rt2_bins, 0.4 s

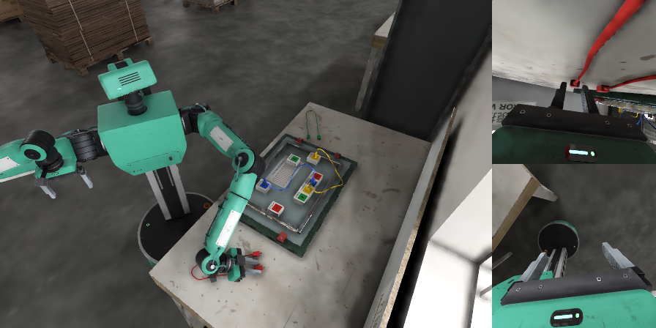R 334 -278 299, 0 0 -100, 0 -100 0, 110. L 708 266 -5, 18 81 -56, -98 21 -1, 30. Base. Camera 1141 92 1053, -66 23 -72, 36 93 -3

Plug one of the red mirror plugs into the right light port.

0 128 128 128 128 128 128 0 127 128 125 128 128 128 186 128 128 128
